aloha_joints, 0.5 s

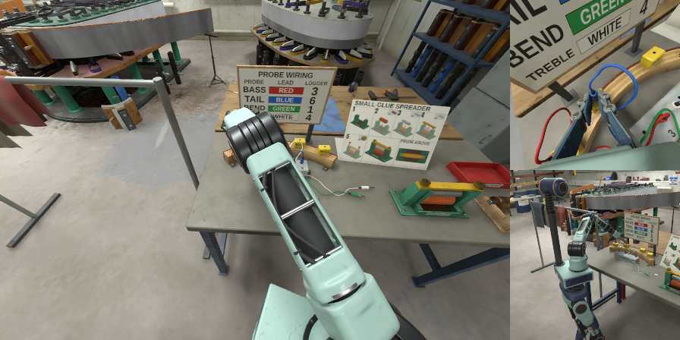R joints -51 63 -16 61 -42 35 87, 702 413 127, 72 -10 -69, -14 -99 0, 15. Torso joints 436. Base. Camera -6 163 710, 62 24 -75, 35 -94 0
[-0.896, 1.108, -0.286, 1.072, -0.733, 0.604, 1.514, 0.11, 0.436, 0.000, 0.000, 0.000]

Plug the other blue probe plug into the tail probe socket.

[-0.906, 1.110, -0.299, 1.080, -0.739, 0.593, 1.533, 0.23, 0.436, 0.000, 0.000, 0.000]
